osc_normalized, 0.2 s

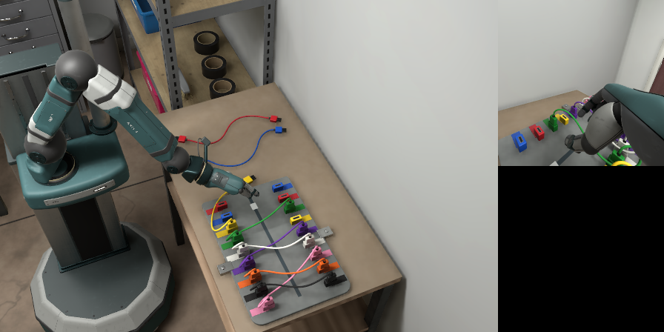R 357 504 136, -6 61 -79, 88 40 25, 24, tips 15 20 124, 15 74 125, 6 44 74. Base. Camera 1292 123 1434, -60 24 -76, 38 92 0

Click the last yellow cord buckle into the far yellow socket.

[0.000, 0.000, 0.000, 0.000, 0.000, 0.000, 0.49, 0.000, 0.000, 0.000, 0.000, 0.000, 0.000, 0.000, 0.000, 0.000, -0.068, 0.000, 0.001]
